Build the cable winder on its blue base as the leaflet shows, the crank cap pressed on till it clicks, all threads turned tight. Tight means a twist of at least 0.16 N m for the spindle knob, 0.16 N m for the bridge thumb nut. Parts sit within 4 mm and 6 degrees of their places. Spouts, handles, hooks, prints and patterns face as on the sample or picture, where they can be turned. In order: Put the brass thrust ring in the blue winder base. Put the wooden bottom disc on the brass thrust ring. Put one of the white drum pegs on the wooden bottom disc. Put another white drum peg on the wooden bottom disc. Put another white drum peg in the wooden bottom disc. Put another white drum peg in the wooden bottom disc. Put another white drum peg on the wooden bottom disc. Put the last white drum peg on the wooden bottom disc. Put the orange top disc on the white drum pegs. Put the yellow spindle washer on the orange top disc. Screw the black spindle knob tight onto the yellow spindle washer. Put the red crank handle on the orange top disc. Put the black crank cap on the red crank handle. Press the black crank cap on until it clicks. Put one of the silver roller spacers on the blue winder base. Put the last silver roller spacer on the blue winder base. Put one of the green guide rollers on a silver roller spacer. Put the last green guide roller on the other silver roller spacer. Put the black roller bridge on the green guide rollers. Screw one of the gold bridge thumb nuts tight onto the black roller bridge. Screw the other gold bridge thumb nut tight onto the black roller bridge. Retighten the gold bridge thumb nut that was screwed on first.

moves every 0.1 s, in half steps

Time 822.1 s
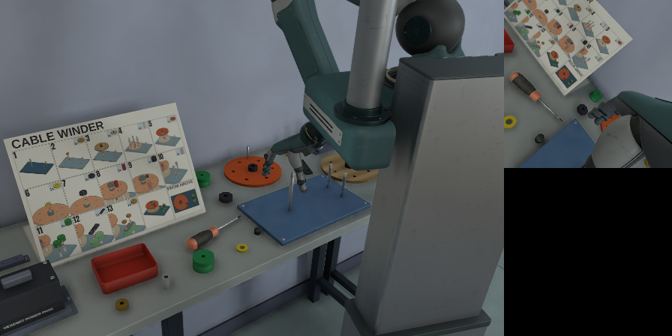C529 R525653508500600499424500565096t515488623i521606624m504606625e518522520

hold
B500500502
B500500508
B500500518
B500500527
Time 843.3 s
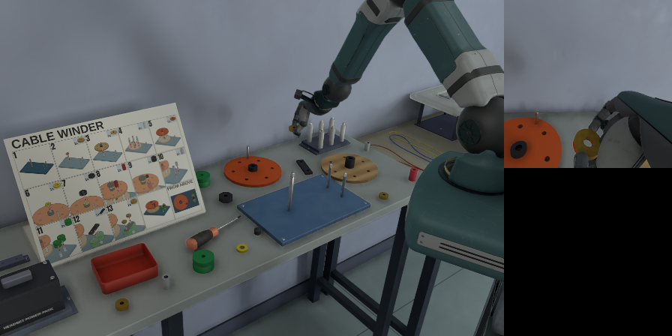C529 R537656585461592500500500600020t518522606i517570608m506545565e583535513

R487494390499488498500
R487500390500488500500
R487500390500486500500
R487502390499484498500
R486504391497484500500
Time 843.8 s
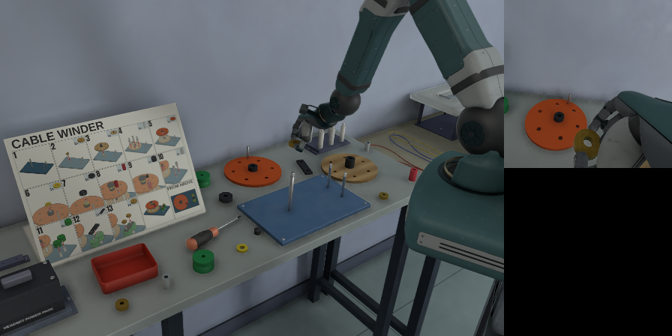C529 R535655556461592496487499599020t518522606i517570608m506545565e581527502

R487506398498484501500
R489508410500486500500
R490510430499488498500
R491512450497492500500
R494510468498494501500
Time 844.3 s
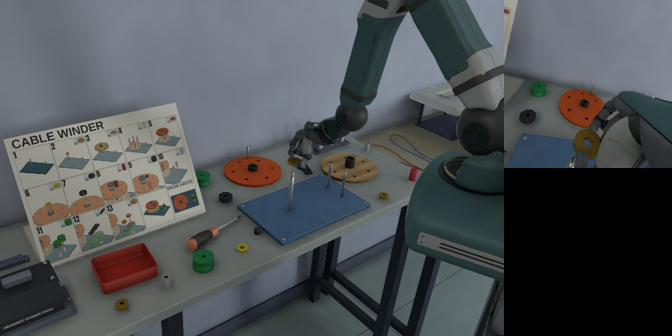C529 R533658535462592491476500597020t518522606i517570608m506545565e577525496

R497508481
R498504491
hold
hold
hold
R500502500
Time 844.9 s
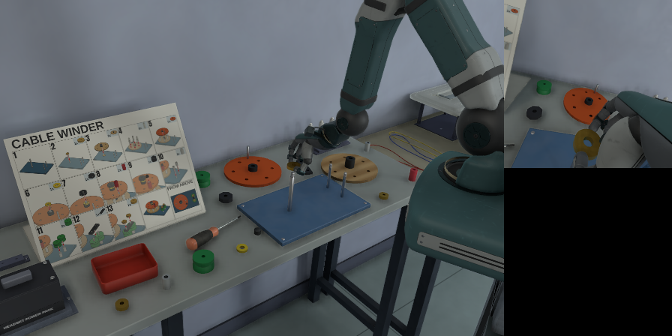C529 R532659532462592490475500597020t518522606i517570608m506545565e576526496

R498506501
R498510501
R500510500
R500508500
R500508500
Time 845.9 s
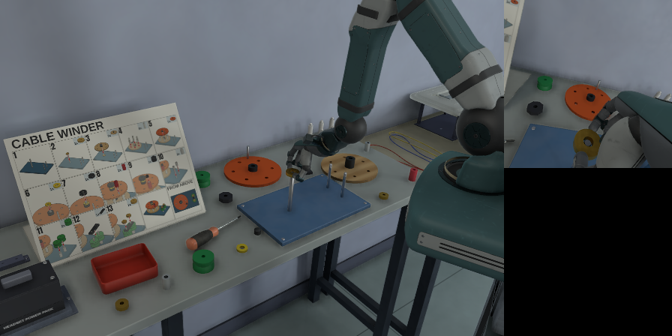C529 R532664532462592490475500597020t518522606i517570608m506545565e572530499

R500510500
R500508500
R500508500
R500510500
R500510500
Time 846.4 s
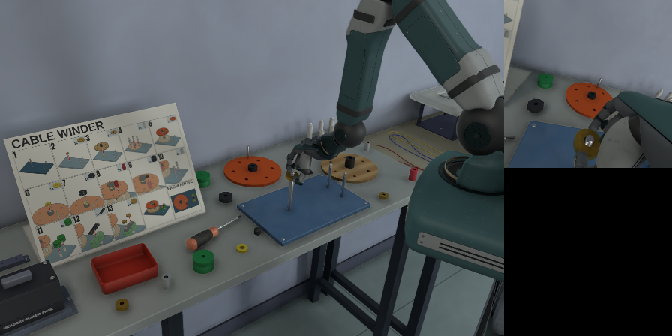C529 R532667532462592490475500597020t518522606i517570608m506545565e571532501

R500508500
R500508500
R500508500
hold
hold
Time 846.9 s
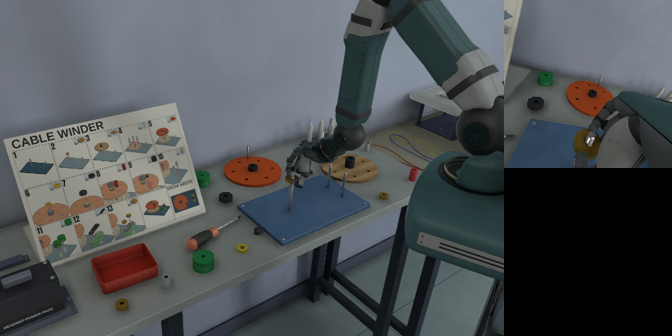C529 R532668532462592490475500597020t518522607i517570608m506545565e570534502

hold
R500510500
R500524500
R500542500
R500552500
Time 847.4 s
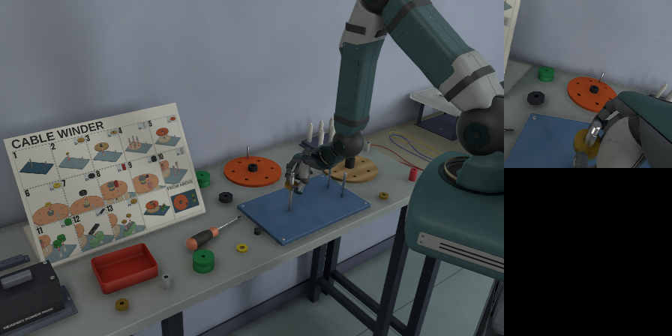C529 R532675532462592490475500597020t518522607i517570608m506545565e567539505

R501558502
R503558500t499501500
R500558500i501497499m500500501
R500554500
R500542500m500499502
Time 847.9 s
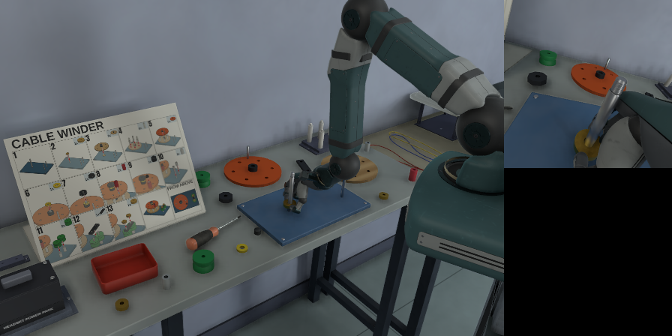C529 R532690532462592490475500597020t517522607i517570608m506545566e561554512

R503528500i500497498
R501516502
R501510502
R500506500
hold
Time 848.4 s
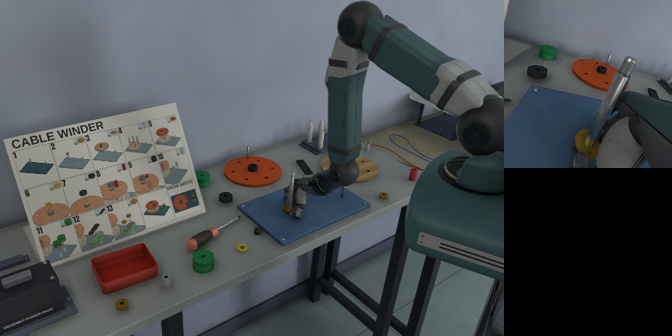C529 R532693532462592490475500597020t517522607i517570607m506544567e560558513

hold
Rt499500500i500498500
Rt500500501i500499500
Rt500498500i500502500
Rt500495500i500504500
Rt497493501i499508500m500500502
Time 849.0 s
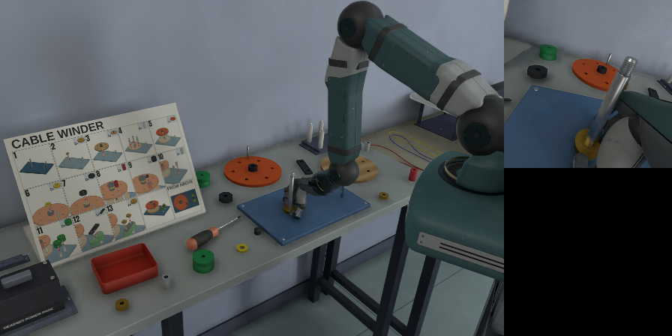C529 R532693532462592490475500597022t517520607i517572608m506544567e560558513

Rt497493501i499508500m500500504
Ri499507500m500500505
Rt498495500i500502500m500500504
Ri500499500m500500503
hold
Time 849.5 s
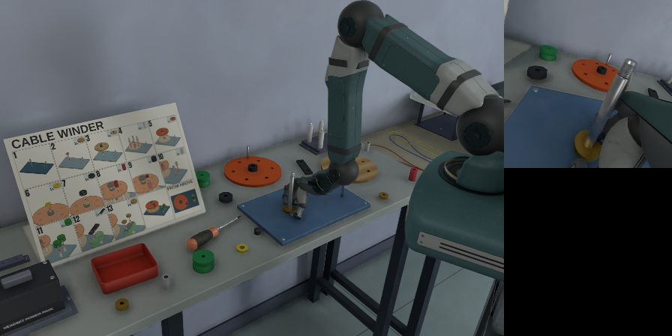C529 R531693532462592490475500597031t516515607i516579608m506543573e560558513

R502504499502498499500
Rm500500501
hold
R504496499
R503482500
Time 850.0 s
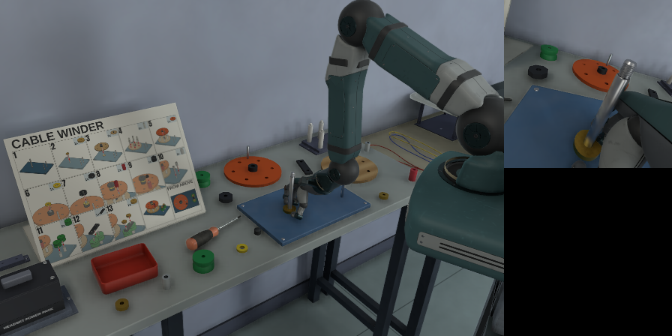C529 R532693532463592490474500597032t515514608i516578608m506543574e560557513

R500460500t500500499
R500442500t501503499
R500428500
R500416500
R500410500
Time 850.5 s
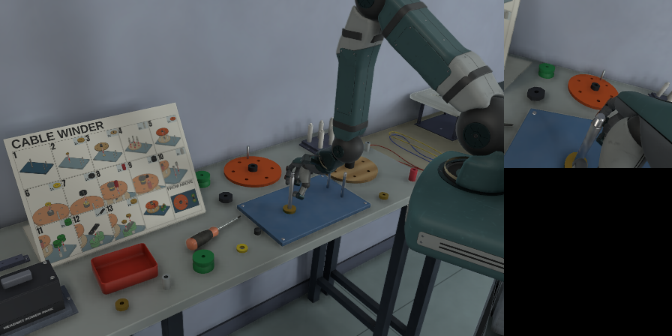C529 R532674532462592490474500597030t515516607i516578608m506543574e566542507

R500408500
R499416498
R499432498
R499456498
R498480501
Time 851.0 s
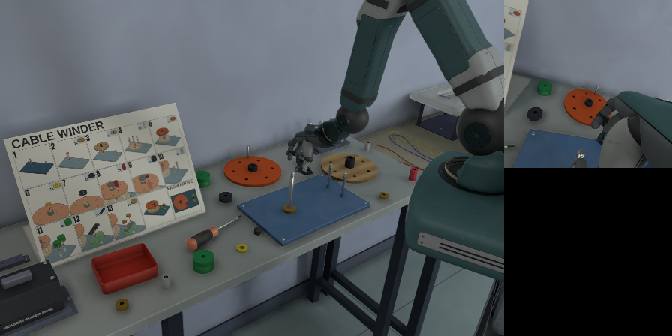C529 R532657532462592490474500597030t515516607i516578608m506543574e576525495

hold
hold
hold
Rt501500501i500501502m500500501
Rt502496508i500506510m499501511
Rt503487515i502517516m499515535
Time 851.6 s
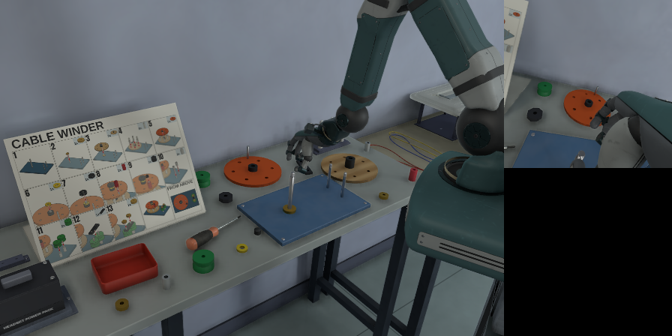C529 R532657532463592490474500597035t517513612i516583615m506543582e577524495

Rt498478514i506523513m499537546
Rt498478508i507518506m501557537
Rt499486502i504506501m501548516
Rt500494500i503502500m501528502
Rt499497500m501511499
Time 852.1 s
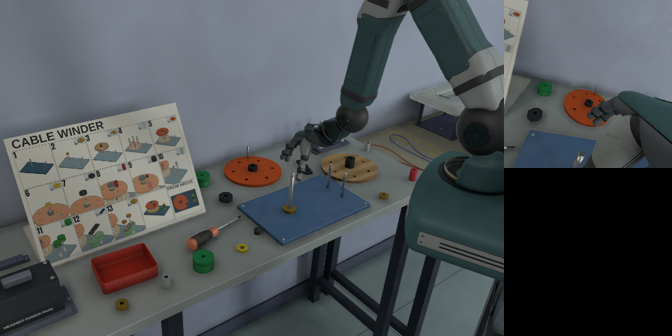C529 R532657532463592490474500597096t516489623i523605625m506604625e577524495

hold
R501498502t499509501i500493501m500494500
R510492512499502498500t500511501i500488501m500488500
R522486526500504497500t500514501i500487501m500488500
R535484544502506493500t500512500i500489500m500488500
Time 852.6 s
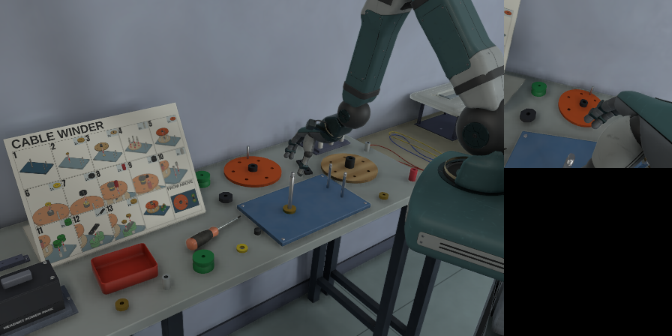C529 R535655536464593491476500597077t515501625i523592626m506594625e579523495

R548486559502508490500t500512500i500489500m500488500
R559490573502510487500t500512500i500490500m500488500
R567494582504510486500t500505500i500490500m500489500
R572496588503508485500t500504500i500496500m500495500
R574498587503506485500t500503500i500496500m500496500
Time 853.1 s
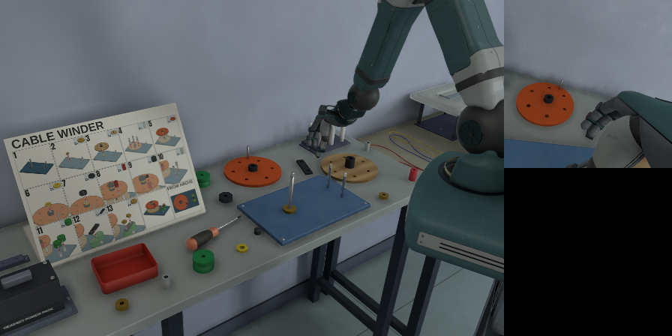C529 R551653556475597495484501599051t515513625i523579626m506579625e588522499

R574500587503506485500
R575502588503504485500m500498500
R575508588503502485500t501511499i500493499m500494499
R574514587504502486500t500501500i500500499m500501500
R571526584504500486500m500502500
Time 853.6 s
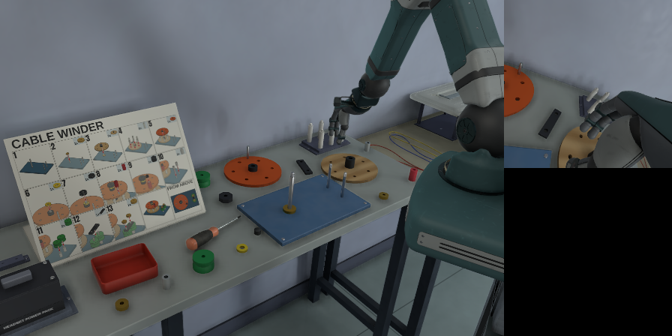C529 R570655579488599498487500599041t516519624i523575625m506575625e596526509

R569536581503498485500
R565550576502498487500m500501500
R560560570504498489500
R548564553502498490500
R534564537502498493500
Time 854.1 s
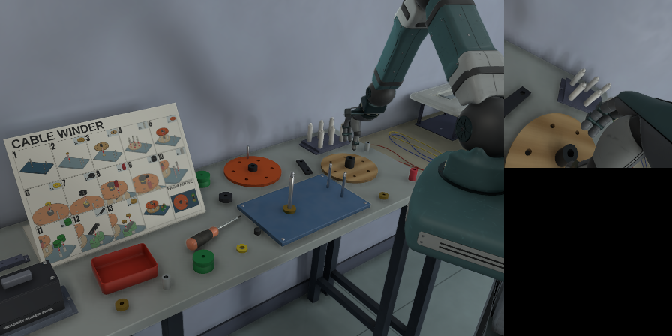C529 R585670597499600499485501599046t515516625i523577625m506577625e601540523

R520554520
R511540509
R505522503
R502512499
R500504500
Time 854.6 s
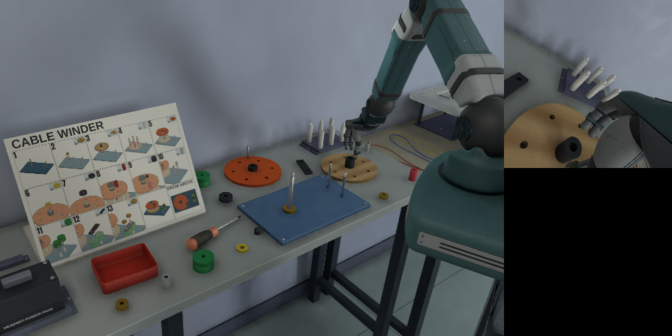C529 R587678599500600500485500599046t515516625i523577625m506577625e602548528

hold
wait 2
R498508504
R499520508
R498532507
R500538503
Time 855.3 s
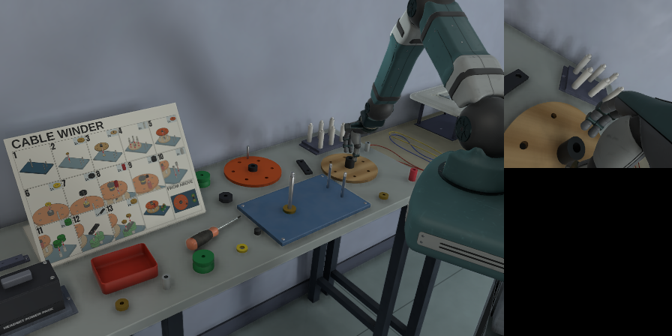C529 R587681600500600500485500599046t515516625i523577625m506577625e602552530

R500530500
R502518499
hold
R500502500
hold
hold
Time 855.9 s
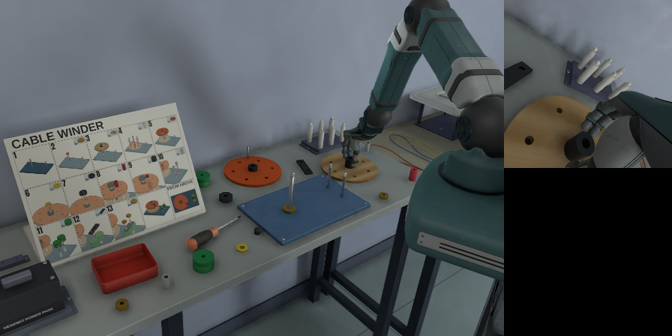C529 R587686600500600500485500599046t515516625i523577625m506577625e601556532

Rt500506500i500496501m500495500
hold
Ri500496500m500495500
Rt500505500i500494500m500495500
Rt500504500i500494500m500495500
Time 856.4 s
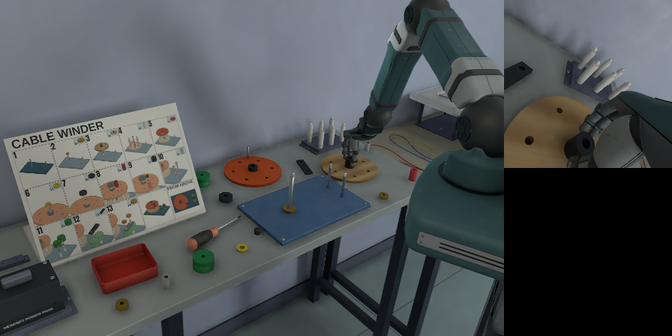C529 R587686600500600500485500599032t515523625i523571626m506570625e601556532

Rt500504500i500495500m500495500
Rt500505500i500494500m500495500
Rt500505500i500494500m500495500
Rt500501500i500499500m500499500
Rt501510497i500496498m500496498
Rt501519494i499492497m500492496
Rt502524491i498489496m499489495
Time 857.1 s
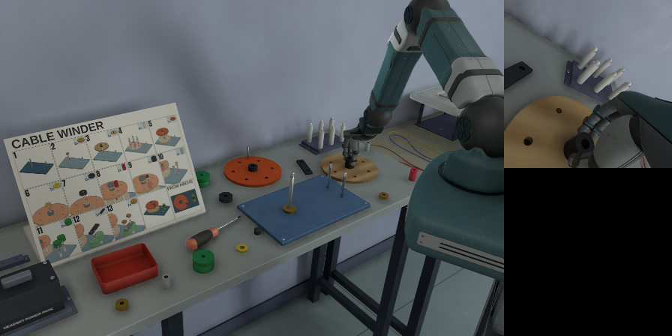C529 R587687600500600500485500599023t515528624i524566625m506565625e601556532

Rt502522493
Rt502523492i498487496
Rt502522493
hold
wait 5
R502478499
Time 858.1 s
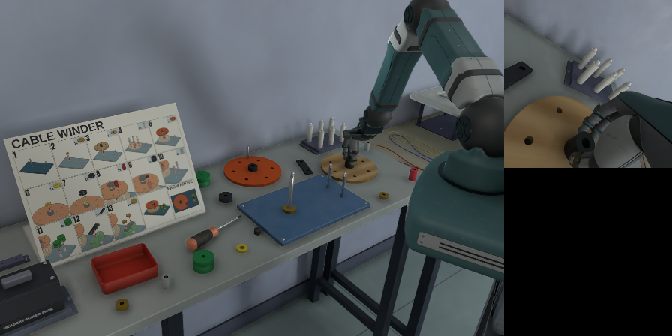C529 R587687600500600500485500599022t515529624i524566625m505565625e601556532

R500458497
R495438494500498500500
R487424485500496500500
R479412473500494500500
R469408461500492500500
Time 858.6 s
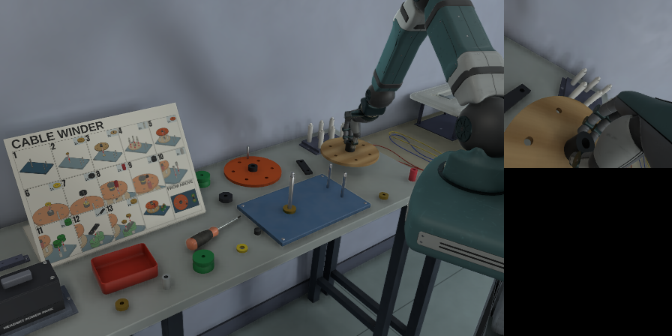C529 R584667596500600500482500598022t515529624i524566625m505565625e601542524

R459412448500490500500
R451422439500488500500
R445436429497486500500
R438446424497484500500
R433460418500482500500
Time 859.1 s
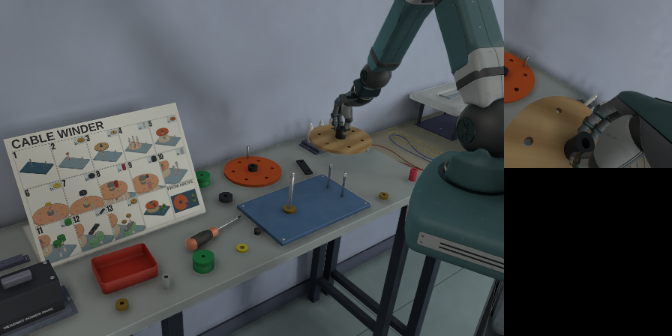C529 R570649578500600501469500595022t515529624i524566625m505565625e598524507

R430472415500480500500
R429486413498478501500
R428494412497478500500
R426498410498476501500
R426500410500474500500
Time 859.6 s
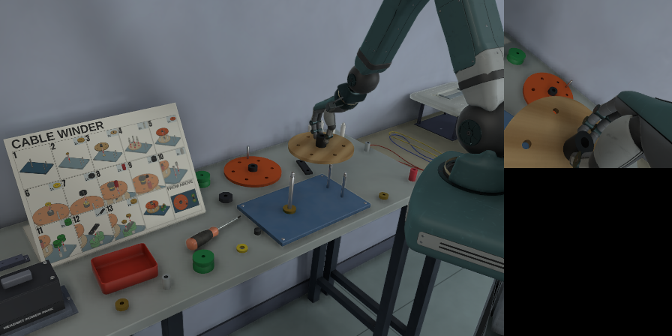C529 R553647555500600501450500587021t515529624i524566625m505564624e592518495

R425502409500474500500i498486496m501492497
R426504413498474501500
R432508421498476501500
R444510432498480501500
R457512450498484501500
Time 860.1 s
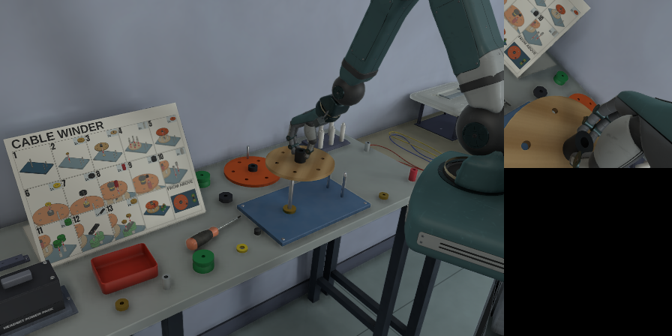C529 R537648536500600501433500575021t515529624i524566625m506564624e585517488

R469512463498490501500
R482508479498494501500
R491506489
hold
R497500497
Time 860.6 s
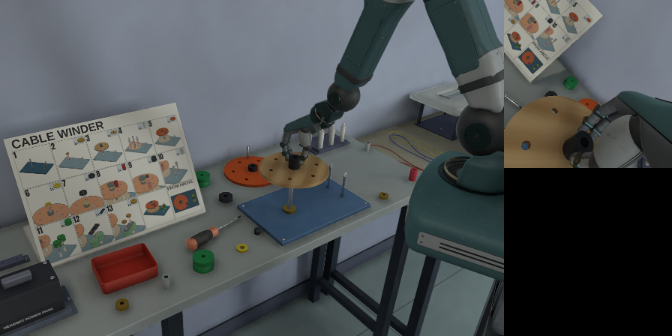C529 R534650532500600500431500572021t515529624i524566625m506564624e582518487

hold
hold
hold
R501502502
R500504503
R498504501
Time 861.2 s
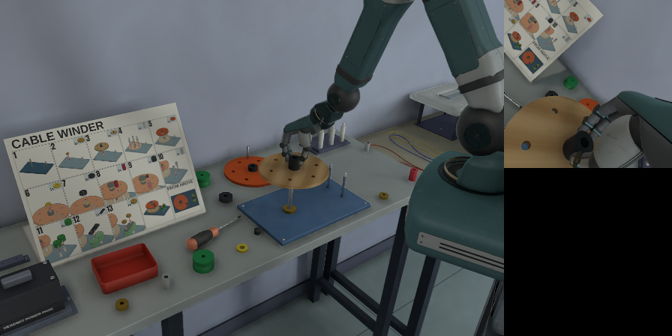C529 R533651532500600500431500572021t515529624i524566625m506564624e581518488

R498504501
R498506501
R501508502501500502500
R500510500t504522493m500492498
R502510499
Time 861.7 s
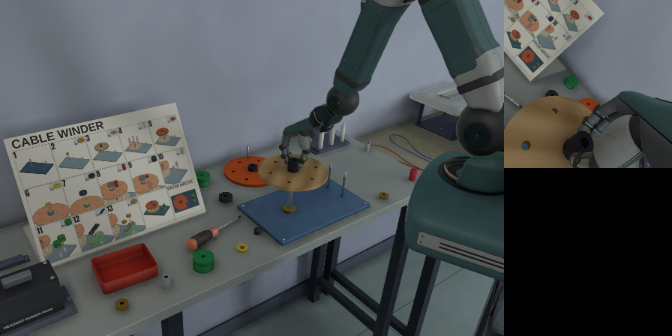C529 R533653532499600501431499572021t515529624i524566625m506564625e580519489

R500508500
R500508500
R500510500501500502500
R502510499
R502510499
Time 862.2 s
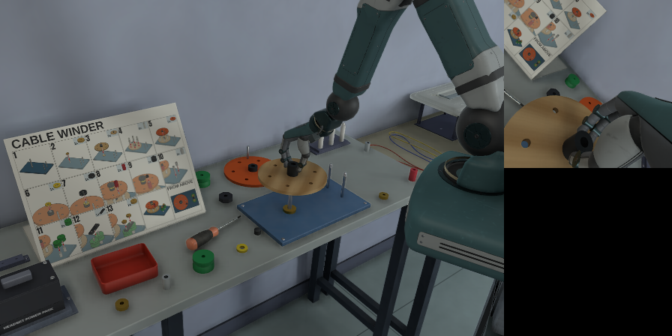C529 R533656532499600501431498572021t516529624i524566625m507564625e578521491

R502508499
R500504500
hold
hold
R500510500
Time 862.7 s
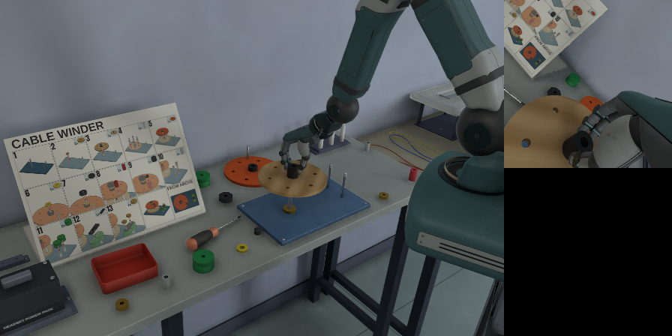C529 R533657532499600501431498572021t516529624i524566625m507564625e577522492

R501524502
R501538502
R500548500
R500552500
R500552500
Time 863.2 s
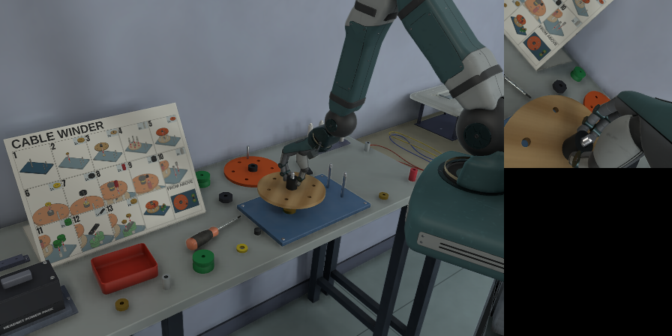C529 R533668532499600501431498572021t516529624i524566625m507564625e571530498

R502552499i497485495
R502550499
R502540499
R500528500
R500516500
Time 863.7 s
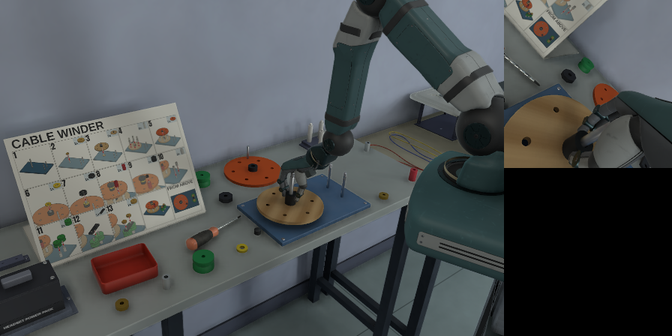C529 R533680532499600501431498572021t516529624i524566625m507564625e565540505

R500510500
hold
hold
hold
R502500499t501517495i498489497m500494498
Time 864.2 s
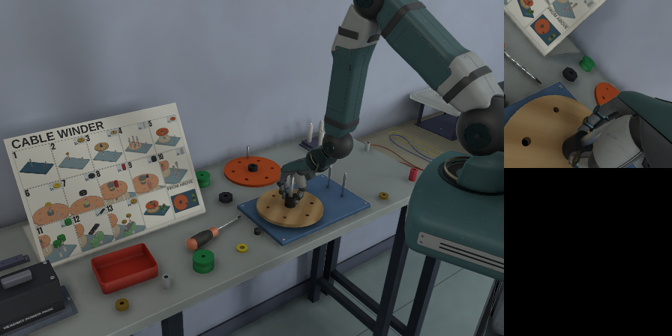C529 R533681532499600501431498572021t516529624i524566625m507564625e565541505

Rt500506499i499496499m500498499
Rt500499500i500501500m500501500
Rt500497500i500503500m500503500
Rt500495500i500505500m500505500
Rt500489500i500511500m500513500
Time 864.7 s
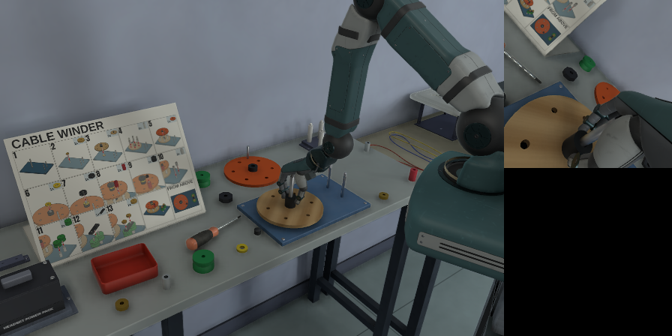C529 R534681532499600501431498572028t516525624i524570626m507567625e565541505

Rt499492500i500507500m500510500
hold
Rm500501500
hold
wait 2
R499482498
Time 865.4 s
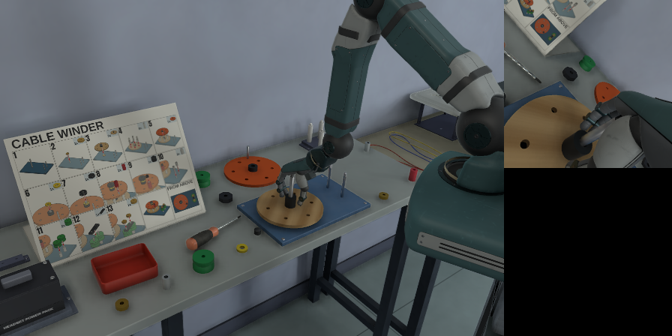C529 R534681532499600501431498572044t515517624i524577626m507576625e565541505

R500460500
R500438503
R503426510501502502500
R512430539501510502500
R527444572503518503500
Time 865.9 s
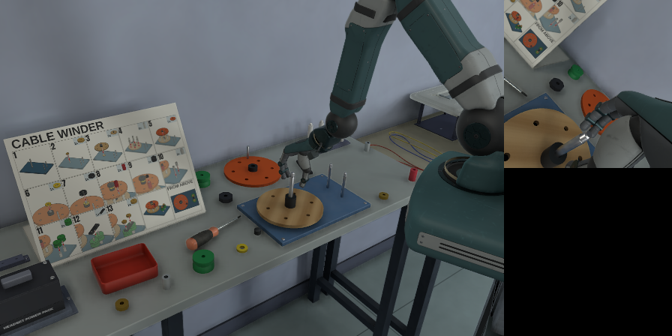C529 R535666536498600502433497574044t515517624i524577626m507576625e573529499

R535468596503522503500
R540490605504522502500
R541498610504522502500
R542500608504520502500
R544500610504520502500
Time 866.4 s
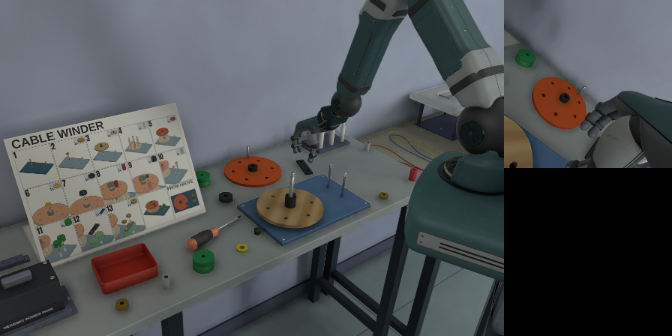C529 R544661563497600505449494586044t515517624i524577626m507576625e582530507

R542500608505518503500
R542500608507516502500
R542500608506516500500
R544500607504516502500
R544500607506514500500
